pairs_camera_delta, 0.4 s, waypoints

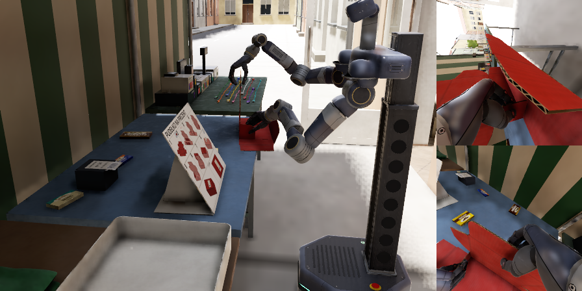R 107 -318 2024, 5 100 5, -100 6 -5, 23, tips 16 28 124, 21 66 125, 4 66 125, -12 63 122, -28 66 109. L 161 -71 1982, -74 59 32, -15 31 -94, 0, tips 16 -36 123, 21 -48 124, 2 -47 125, -12 -47 122, -27 -49 109. Base. Camera 1398, -1 -95 -31

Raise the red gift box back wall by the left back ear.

R: position x=+0 y=+6 z=+1 grip=-12 thumb thumb_x=+0 thumb_y=+7 thumb_z=+0 index index_x=+1 index_y=-6 index_z=+0 middle middle_x=+0 middle_y=-6 middle_z=+0 ring ring_x=+0 ring_y=-8 ring_z=+0 little little_x=+1 little_y=-8 little_z=+0 | L: position x=-1 y=+5 z=+1 rotation rx=-0.3 ry=+0.0 rz=-0.5 thumb thumb_x=+8 thumb_y=-27 thumb_z=-12 index index_x=-1 index_y=+16 index_z=-9 middle middle_x=+2 middle_y=+8 middle_z=-4 ring ring_x=+0 ring_y=+1 ring_z=+0 little little_x=+0 little_y=+0 little_z=+0 | base forward=+0 left=+0 turn_left=+0.0
